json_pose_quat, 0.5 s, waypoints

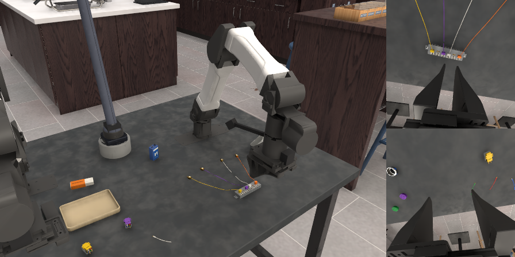R 397 -296 121, -1 0 -100, -7 100 0, 75. L 395 249 64, -4 -1 -100, -11 99 0, 20. Camera 892 -250 575, -75 46 -48, 52 85 0
{"right": {"position": [0.397, -0.296, 0.121], "rotation": [0.006, 0.033, -0.999, 0.000], "gripper": 0.075}, "left": {"position": [0.395, 0.249, 0.064], "rotation": [0.020, 0.054, -0.998, 0.002], "gripper": 0.020}}

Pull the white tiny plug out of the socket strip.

{"left": {"position": [0.385, 0.244, 0.033], "rotation": [-0.003, 0.042, -0.999, 0.002]}}
